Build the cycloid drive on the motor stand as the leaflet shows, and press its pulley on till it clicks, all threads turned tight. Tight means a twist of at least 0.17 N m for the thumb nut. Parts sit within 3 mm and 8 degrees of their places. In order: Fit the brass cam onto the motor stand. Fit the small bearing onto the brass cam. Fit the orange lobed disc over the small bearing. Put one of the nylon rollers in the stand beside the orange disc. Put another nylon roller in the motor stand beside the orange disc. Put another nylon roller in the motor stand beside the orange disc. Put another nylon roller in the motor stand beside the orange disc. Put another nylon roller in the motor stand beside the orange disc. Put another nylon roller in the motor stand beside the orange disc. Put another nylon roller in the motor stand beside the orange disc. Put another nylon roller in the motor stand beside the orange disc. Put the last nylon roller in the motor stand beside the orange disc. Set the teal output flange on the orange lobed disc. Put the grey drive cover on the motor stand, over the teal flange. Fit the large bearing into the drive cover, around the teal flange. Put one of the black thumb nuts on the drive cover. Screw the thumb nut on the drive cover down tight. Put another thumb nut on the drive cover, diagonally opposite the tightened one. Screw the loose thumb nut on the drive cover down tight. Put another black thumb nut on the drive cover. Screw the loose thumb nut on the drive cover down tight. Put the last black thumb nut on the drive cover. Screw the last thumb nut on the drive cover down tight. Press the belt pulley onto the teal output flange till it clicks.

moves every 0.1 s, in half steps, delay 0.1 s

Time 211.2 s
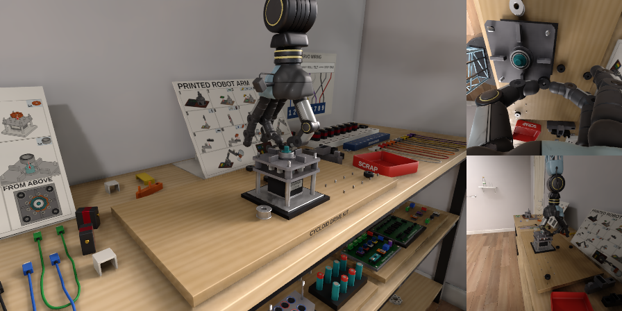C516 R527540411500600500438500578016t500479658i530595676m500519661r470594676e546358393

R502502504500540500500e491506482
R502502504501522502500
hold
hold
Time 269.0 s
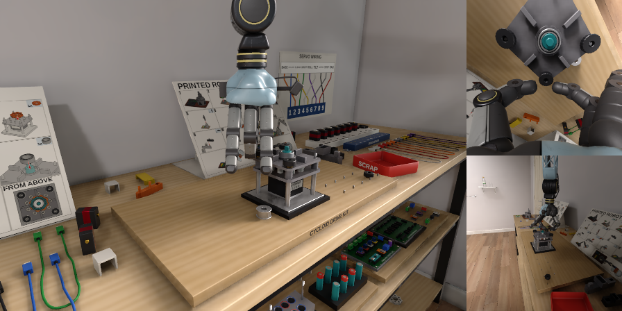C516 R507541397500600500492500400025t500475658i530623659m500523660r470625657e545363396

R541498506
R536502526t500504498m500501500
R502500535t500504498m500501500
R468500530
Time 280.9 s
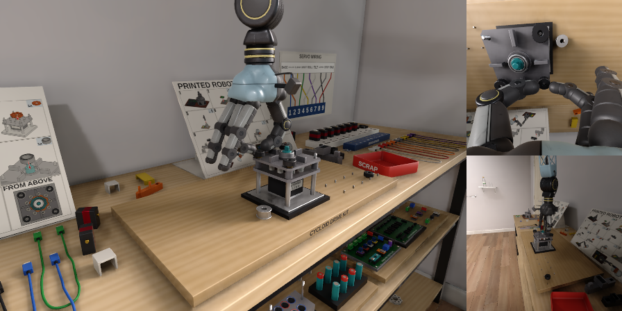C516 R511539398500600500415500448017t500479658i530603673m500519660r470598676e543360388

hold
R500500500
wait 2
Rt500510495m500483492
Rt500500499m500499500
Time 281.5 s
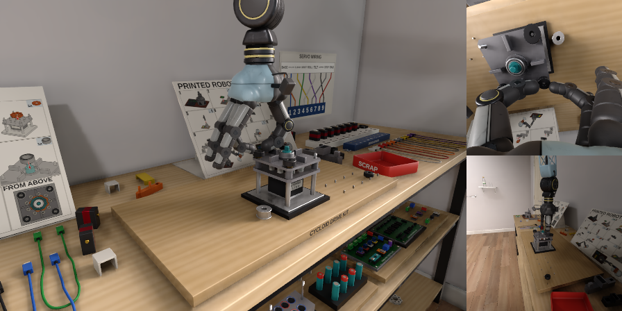C516 R511539398500600500410500456017t500479659i530603673m500519661r470598676e543360387

Rt500499500m500501500
hold
Rt500498500m500502500
Rt500497500i500504498m500502500r500505497
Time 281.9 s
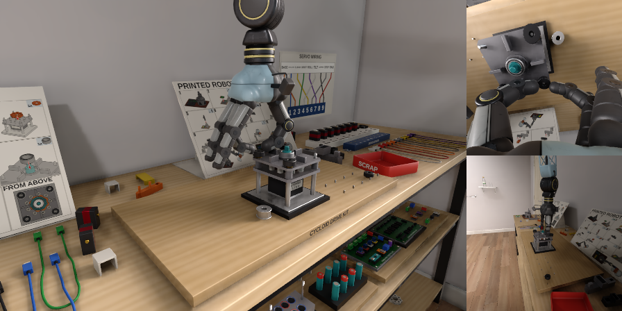C516 R510540398500600500410500457018t500478659i530603673m500519661r470598676e543360387

Rt500496500i500513492m500504500r500514491
Rr500520487
Rm500502499r500518487
Ri500512490r500513490
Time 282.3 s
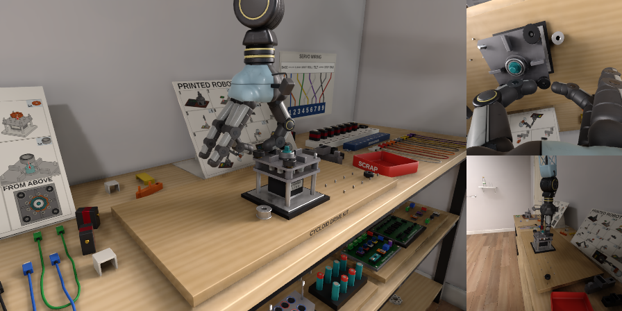C516 R510540398500600500410500457025t500475658i530612667m500523661r470613666e543360387

Rr500508494
Rr500505496
Ri500505496
Ri500505496
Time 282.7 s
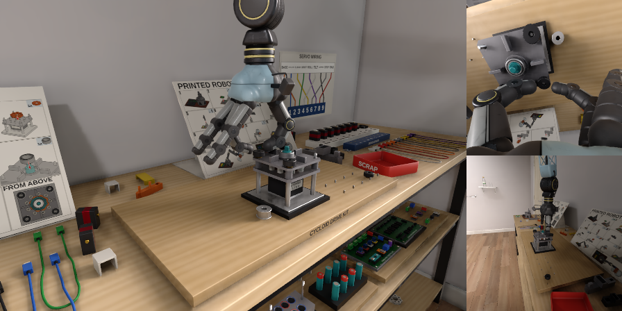C516 R510540398500600500410500457026t500474658i530620661m500523660r470624658e543360387

Rt500501499i500504496
Rt500502499m500499500
Rt500505499m500495500
R499500498t500505500
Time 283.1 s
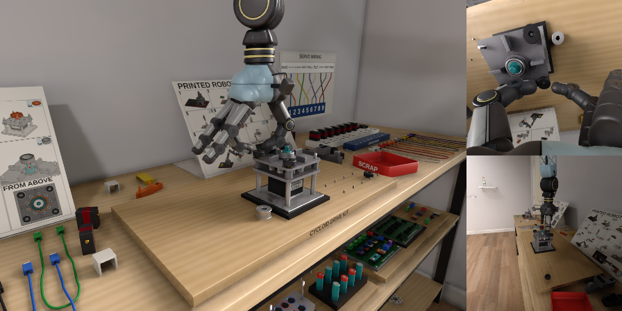C516 R510540398500600500410500457025t500475658i530621660m500523660r470624657e543360387

Rm500495500
Rt500498500m500495500
Rt500499500m500500501
Rt500506496i500503498m500490494r500497502
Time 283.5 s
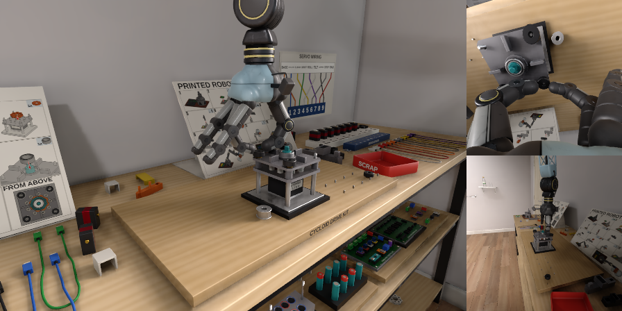C516 R510539398500600500410500457018t500477658i530620661m500518660r470624657e543360386

Rt500513493i500499501m500480488r500493506
Rt500520489i500495504m500472481r500492506
Ri500492506r500492506
Ri500492506m500471481r500492506
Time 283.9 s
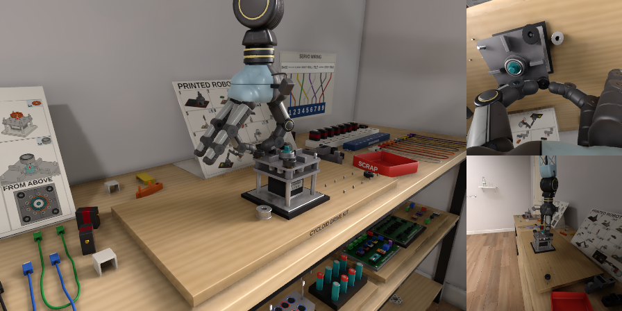C516 R510540398500600500410500457017t500478658i530618663m500518660r470617663e543360386

Ri500492506m500470480r500492505
Ri500492505r500492505
Ri500493504r500492505
Ri500496502r500492505
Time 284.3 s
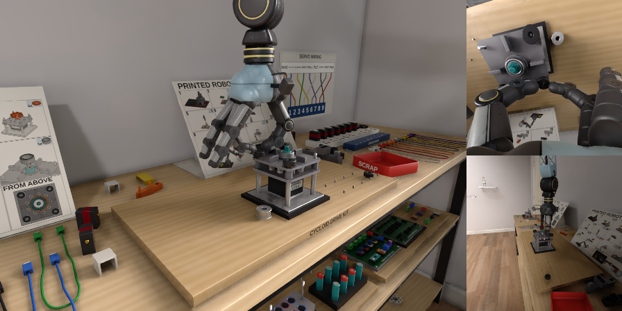C516 R510539398500600500410500457017t500478658i530608670m500518661r470608669e543360386

Ri500494503r500492505
R500500500500512500500i500493504r500491504
R500500500500532500500
R500500500500536500500i500495502r500496502
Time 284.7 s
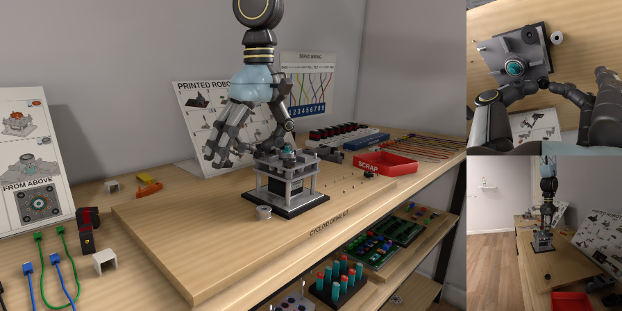C516 R510539398500600500408500462017t500478659i530601674m500518661r470597675e543360386

R500500500500522500500
hold
Ri500498501
hold
R500500500500506500500
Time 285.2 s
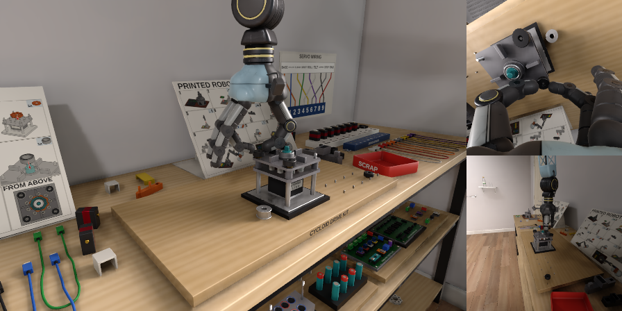C516 R510539398501600500403501474016t500478659i530596676m500517661r470595676e542360384

R500500500500524500500e496500488
R501500502501538502500
R500500500501532502500
hold
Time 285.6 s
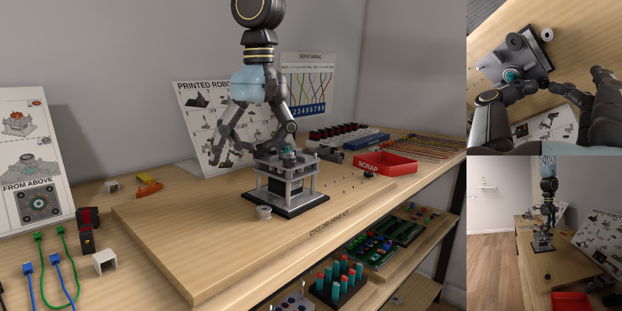C516 R510539398500600501400500491016t500478659i530595676m500517661r470595676e542360383

hold
Rt500515491m500477486
Rt500505497m500492496
Rt500499500m500500501
Rm500501500
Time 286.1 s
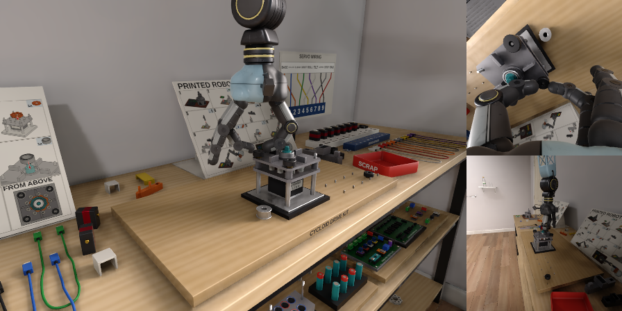C516 R510539398500600501400500493016t500478659i530595676m500517661r470595676e542360382

Rt500499500
Rt500498500m500502500
Rt500496500m500504500
Ri500511494m500506500r500511494
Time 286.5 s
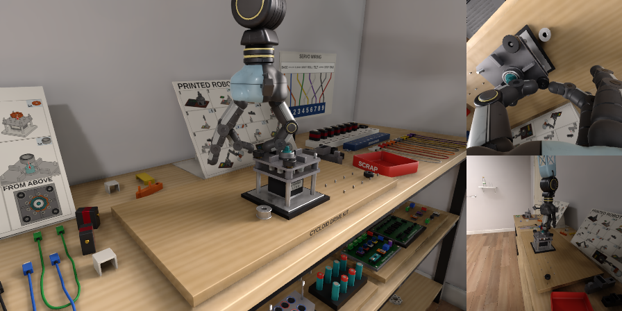C516 R510539398500600501400500494018t500476659i530595676m500518661r470595676e542360382

Rt500497499i500518490r500517491
R503500501i500520488r500520488
Rt500499499i500517488m500501499r500516489
Ri500512490m500500499r500512491
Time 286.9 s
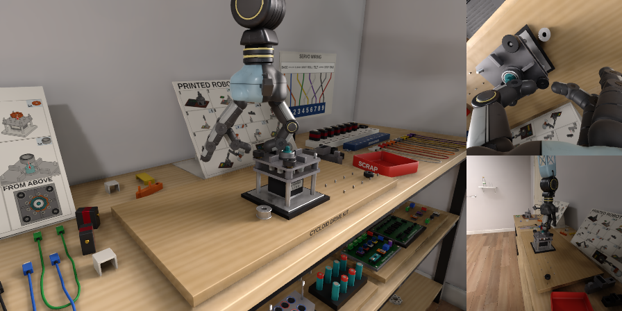C516 R510539398500600501400500494026t500474658i530611668m500523661r470611668e542360382

Ri500508493r500509493
Ri500505496
Rt500499501r500502498
Rr500502498
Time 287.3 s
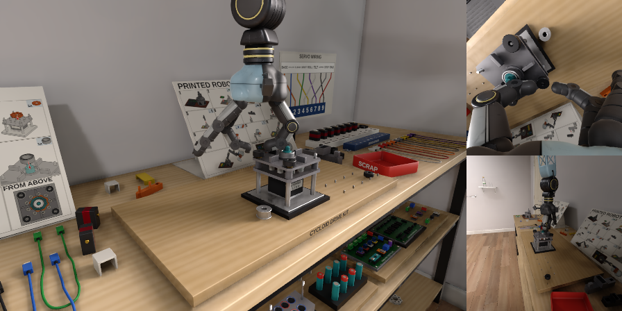C516 R510539398500600501400500494026t500474657i530624657m500523660r470623659e542360382

hold
Rt500498501
R502494499t500495501m500502500
R502484499
R508472503t500495501m500502500r500503497
R517462507500502500500t500498501
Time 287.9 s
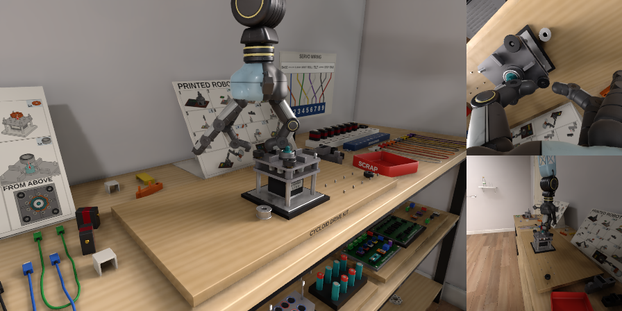C516 R510538398500600500400500494029t500472658i530624657m500524660r470622659e542359382

R541466517500504500500t500501500
R564478527500506500500t500502500
R591494536500508500500
R606498544497510499500
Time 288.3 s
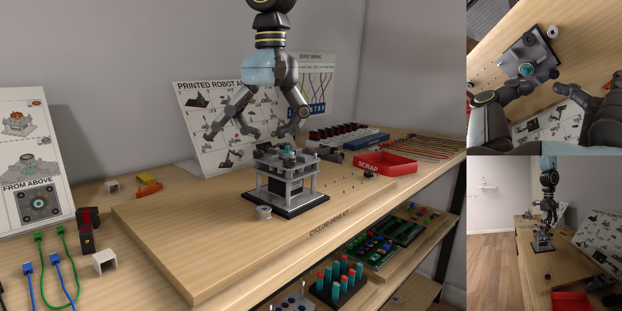C516 R518532401500600501400500496031t500471658i530624657m500525660r470622659e547352385

R617500547497512499500
R621500550500512500500
R620504548500512500500
R617512547499512498500
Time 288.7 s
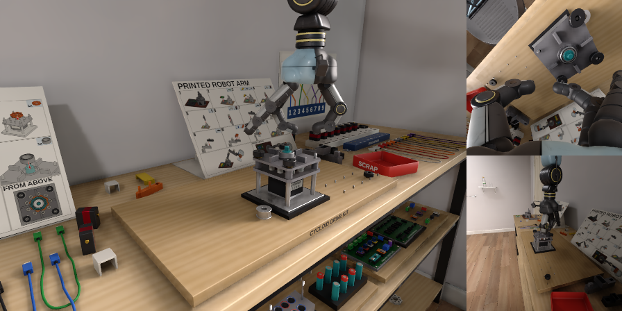C516 R540532410500600500400500504031t500472658i530624657m500525660r470622659e555349401

R615524548499512498500
R614536546500510500500
R608548543500510500500
R604556540500510500500e553560601
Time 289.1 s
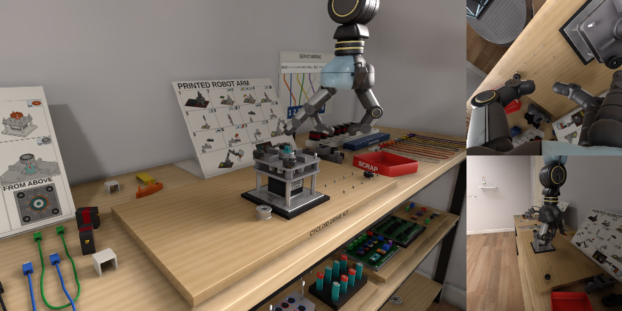C516 R564536420500600500401500512031t500472658i530624657m500525660r470622659e566352420

R588562535500508500500e548566592
R568562527500506500500e536568574
R541554517e518560547
R517542507e500544522
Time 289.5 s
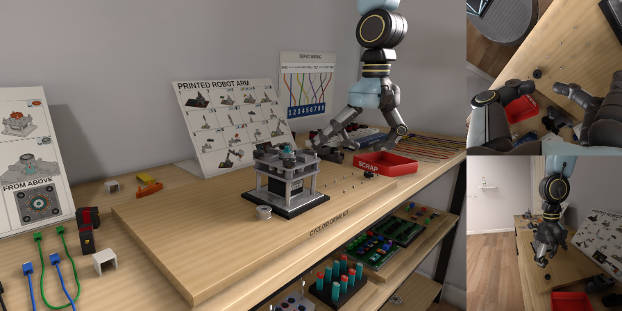C516 R582549427500600500402500517031t500472658i530624657m500525660r470622659e575365439

R505524502e496526509
R502510499e496512502
Re500502500
hold
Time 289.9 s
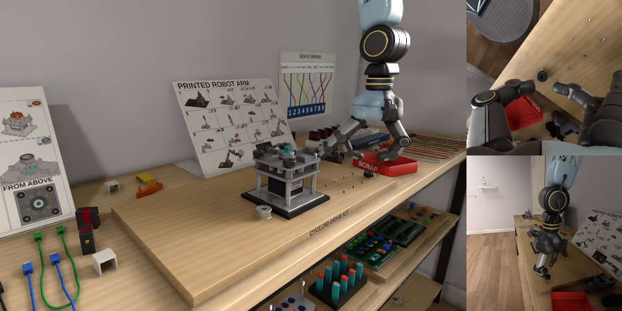C516 R585555428500600500402500518031t500472658i530624657m500525660r470622659e576371442

hold
hold
R503508501500502500500
R504518503
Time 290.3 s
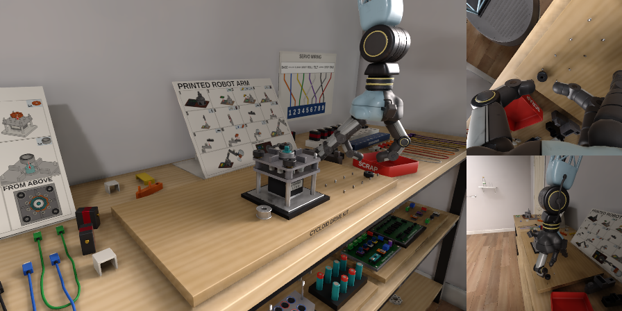C516 R585555428500600500402500518031t500472658i530624657m500525660r470622659e576371442

R504532503
R503540501
R502536499
R502524499
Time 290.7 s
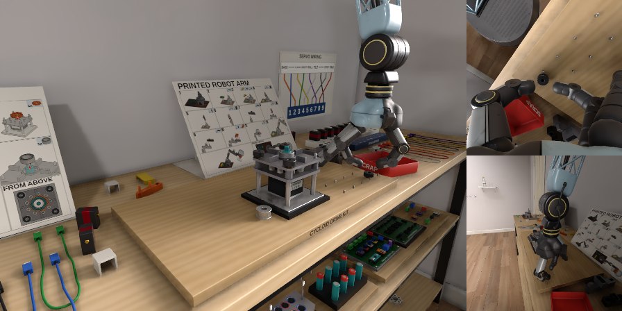C516 R585560428500600500402500519031t500472658i530624657m500525660r470622659e575377444

R500512500
hold
R500500500
hold
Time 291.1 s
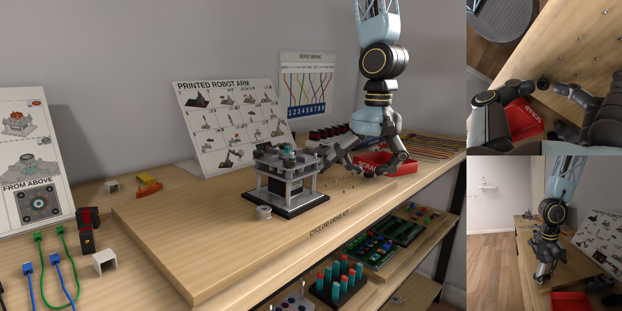C516 R585564428500600500402500519031t500472658i530624657m500525660r470622659e575381445

hold
Rt500503500m500497500r500503497
Rt500505500m500495500
Rm500495500
Rt500504500m500495500r500503497
Rt500503500m500495500
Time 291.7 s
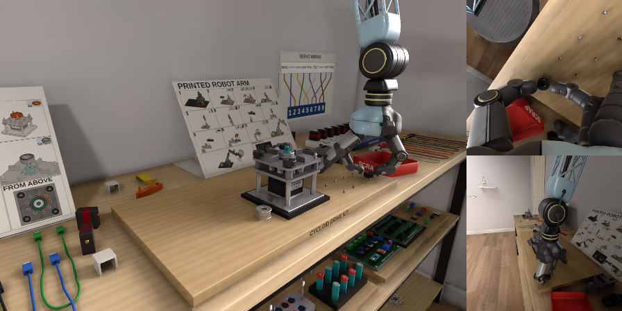C516 R585564428500600500402500519022t500476658i530624657m500521660r470622660e575381445

Rt500503499m500495500
Rt500504499m500495500
Rt500500499m500499499
Rt500502498i500497502m500494497r500502498
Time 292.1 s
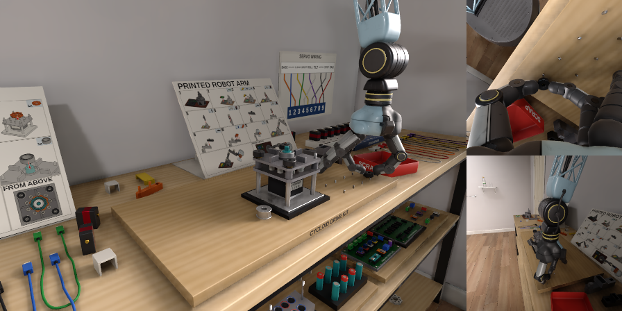C516 R585564428500600500402500519017t500478659i530624657m500518661r470621660e575381445

Rt500505496i500493506m500489494r500498501
Rt500508496i500492506m500487493r500494504
Ri500492506r500493505
Rt500510496i500492506m500486493r500496503
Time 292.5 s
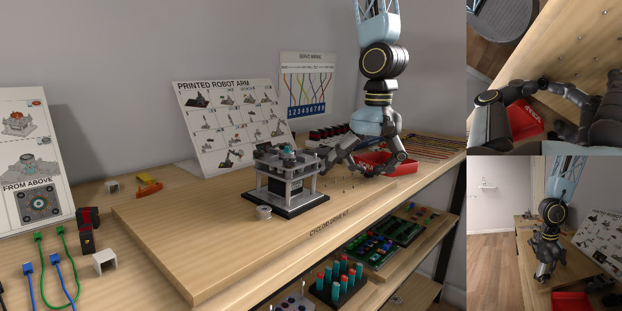C516 R585564428500600500402500519017t500477658i530617663m500517660r470613667e575381445

Ri500492505r500499501
Ri500492505r500501500
Ri500492505
Rt500509495i500492505
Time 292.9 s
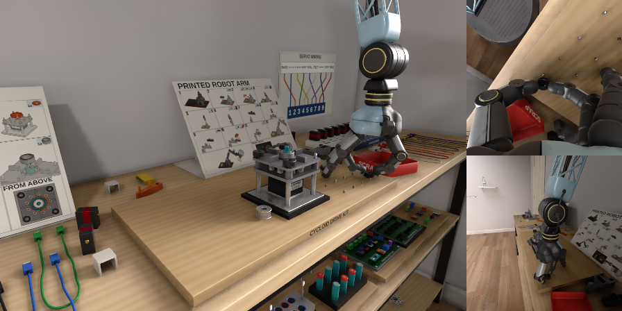C516 R586564428500600500402500519016t500478659i530608669m500517660r470608670e575381445

Ri500492504r500497502
Ri500491504r500496502
hold
R503496501
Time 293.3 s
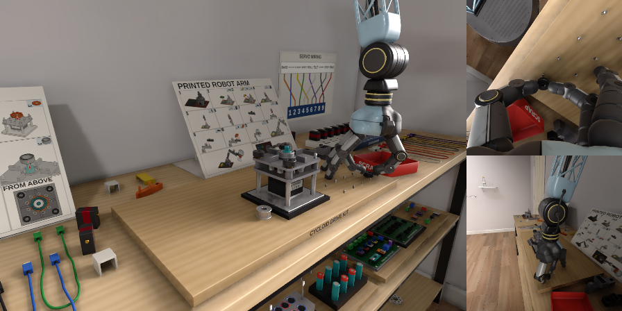C516 R585564428500600500402500519016t500478659i530600673m500517660r470605672e575381445

R503486501i500495503r500496502
R499472498499496498500r500495503
R492456493499492498500
R480444488502482499500
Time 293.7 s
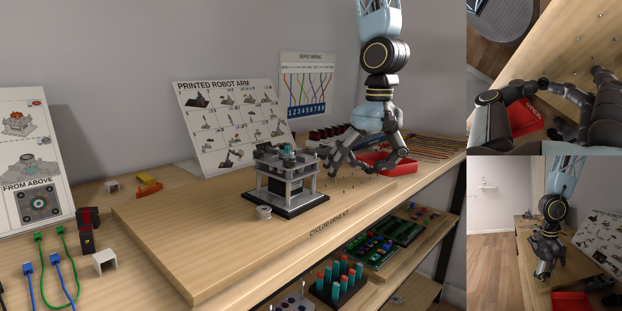C516 R585560428500600500401500517016t500478659i530595676m500517660r470601674e575378444

R470436477500468500500
R457430469500454500500
R444424462499442498500
R432426452499430498500
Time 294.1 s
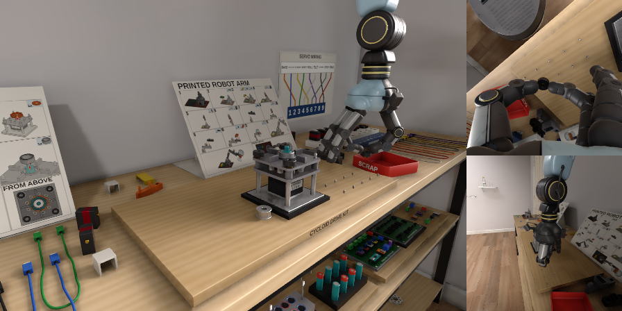C516 R578546423500600500400500492016t500478659i530594676m500517660r470599675e571364434

R426434444500422500500
R422448441500418500500
R420464442500416500500
R420480442500416500500
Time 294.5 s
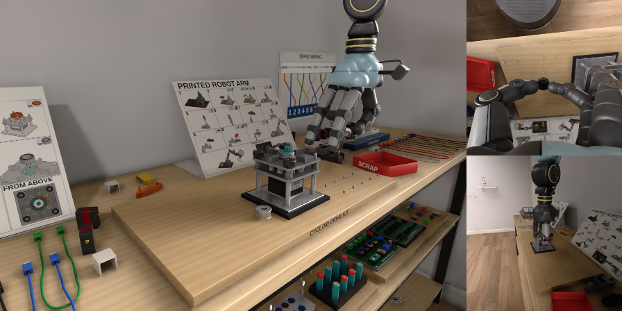C516 R563534412500600500419500441016t500478659i530594676m500517660r470599675e562350413

R421490444500418500500
R428498448500424500500
R436500455500434500500
R448502462500446500500
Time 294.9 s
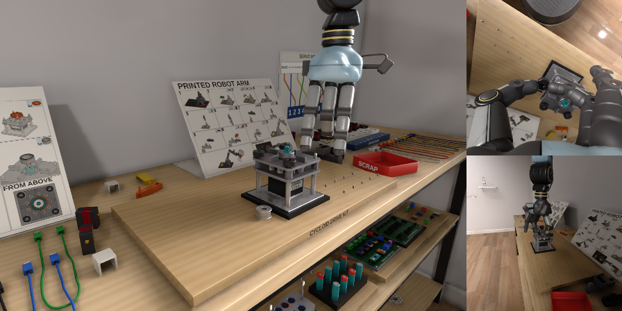C516 R548532401500600500464500407016t500478659i530594676m500517660r470599675e554347397

R460504471500460500500
R476510481498474501500
R488516490498486501500
R496516497
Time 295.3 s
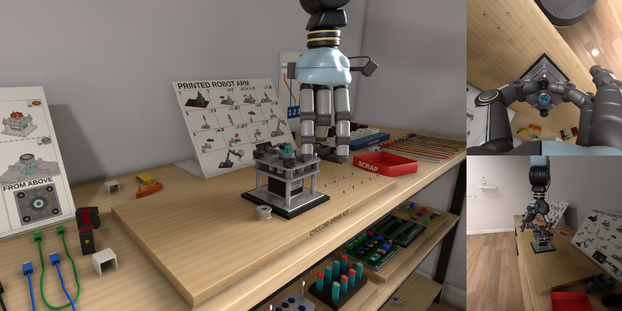C516 R540533395501600500489500401016t500478659i530594676m500517660r470599675e551349392

R500508500501498502500
R500502500
hold
hold
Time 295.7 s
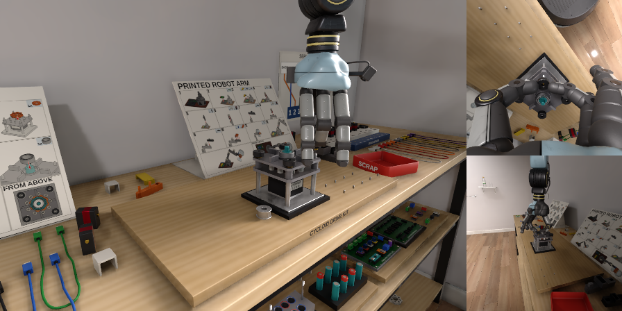C516 R540535395500600500491500400016t500478659i530594676m500517660r470599675e550351391

hold
R502500499
R504504498
R504508498
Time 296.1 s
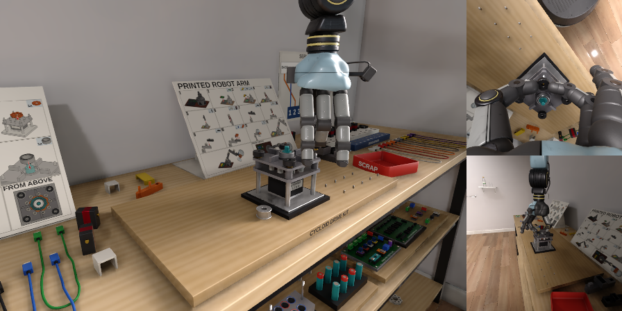C516 R540535395500600500491500400016t500478659i530594676m500517660r470599675e550351391

R502510499
R500512500
R500512500
hold
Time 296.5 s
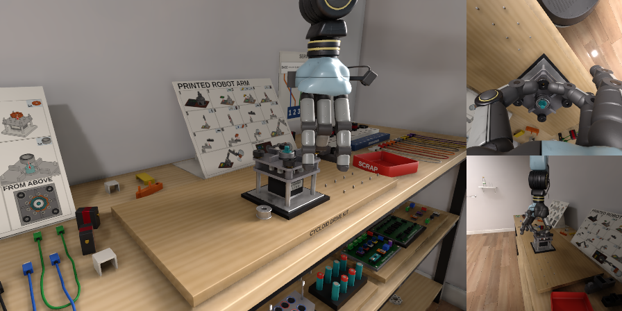C516 R540537395500600500491500400016t500478659i530594676m500517660r470599675e548353391

hold
hold
R501504502
R501510502
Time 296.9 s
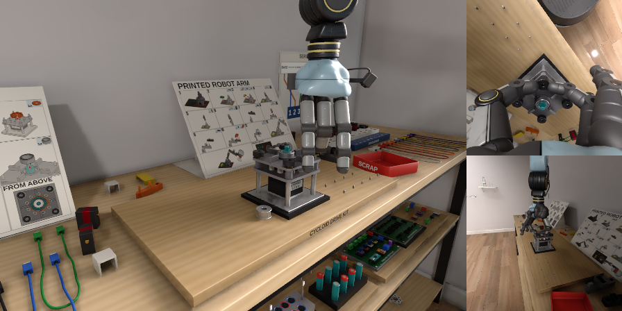C516 R540538395500600500491500400016t500478659i530594676m500517660r470599675e548353390

hold
R500504500
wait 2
Rt500504498m500492497
Rt500501500m500499500
Rt500499500m500501500
hold
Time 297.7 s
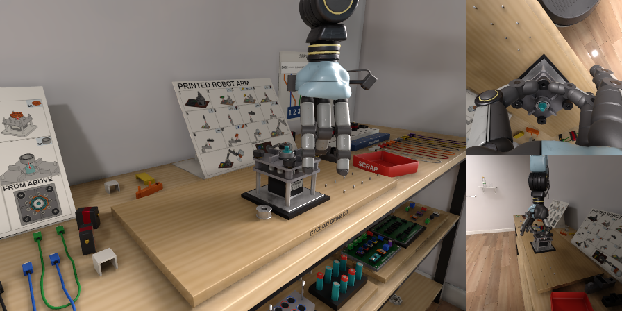C516 R540539395500600500491500400016t500478658i530594676m500517661r470599675e547354390

Rt500498500m500502500
Rt500498500
Rt500495500m500505501
Rt500497500
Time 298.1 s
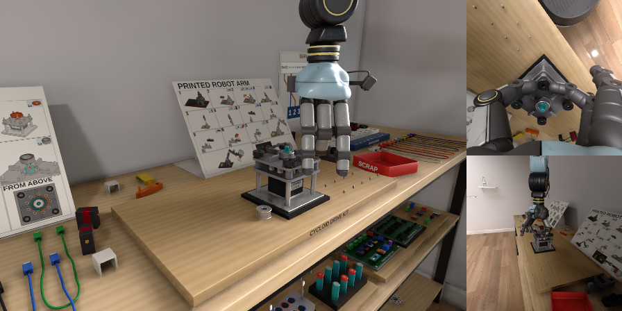C516 R540539395500600500491500400020t500476658i530594676m500519660r470599675e547355390

Ri500506497m500504500r500505497
Rt500501500i500516491r500514491
Rt500501500i500520489r500515491
Ri500520488m500500499r500515490
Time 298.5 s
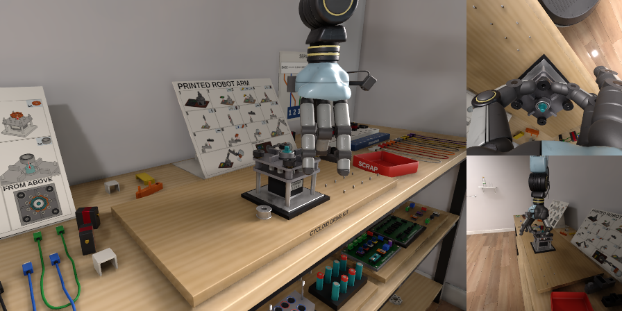C516 R540539395500600500491500400026t500474658i530604671m500524660r470607670e547355390

Ri500514490r500513490
Ri500509493r500508493
Rr500506495
Ri500504496r500504496
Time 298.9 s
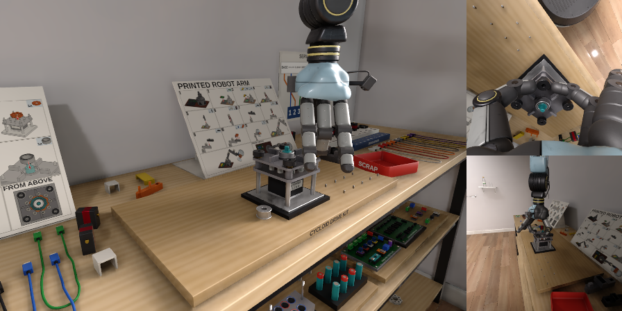C516 R540539395500600500491500400026t500475658i530621660m500523660r470621660e547355390

R501508502
R504514503
R514512502i500501499r500505496
R525504500
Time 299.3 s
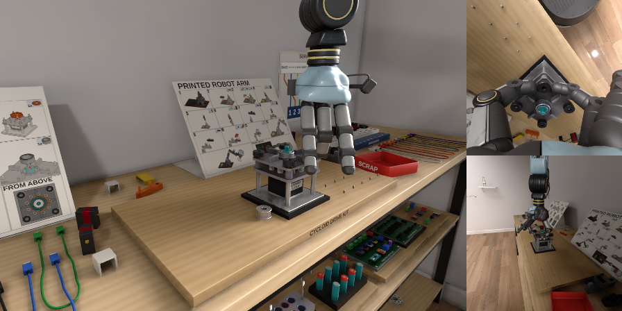C516 R541541395500600500491500400026t500475658i530624657m500523660r470621660e546356390

R523500510r500503497
R509500522
R479500520499500498500
R460500505
